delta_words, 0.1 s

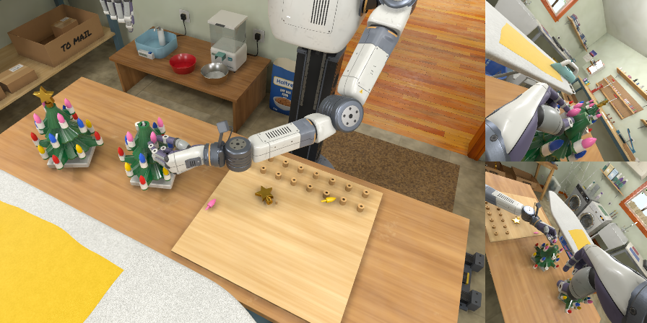R -298 460 907, 0 100 0, 12 0 -99, 11, tips 15 29 124, 15 66 125, 7 44 75, -10 40 66, -21 39 60. L -229 668 669, -79 1 61, 61 -5 79, 3, tips 14 -33 125, 16 -60 125, 7 -44 72, -10 -41 65, -21 -40 58. Base. Camera 843, 0 74 67, 100 0 0

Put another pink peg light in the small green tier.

R right 0 open 1t500500500i500499500m500500500r500500499l501500499 L down 7 tipaway 0 close 3t501498500i500502500m500500500r500500500l501500499 B500500500
